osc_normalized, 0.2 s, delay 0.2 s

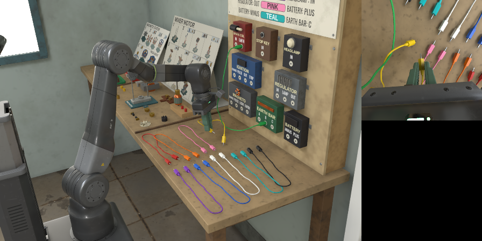R 582 102 880, 9 -13 -99, -83 -55 0, 12. Base. Camera -46 -1096 1541, 36 83 -42, 91 -42 -6

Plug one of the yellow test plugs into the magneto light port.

[0.006, 0.185, 0.022, -0.097, -0.116, 0.297, 1.00, 0.000, 0.000, 0.000]
